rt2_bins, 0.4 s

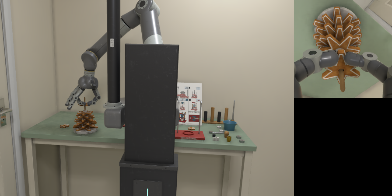R 319 414 168, 6 15 -99, -57 81 9, 8, tips 0 -19 159, 30 99 175, 0 12 160, -30 99 175. Base. Camera -1032 -82 491, 98 10 -19, 11 -99 2

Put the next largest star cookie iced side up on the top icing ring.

0 128 128 104 128 128 128 255 128 128 128 128 128 128 128 128 128 128 128 128 128 128 128
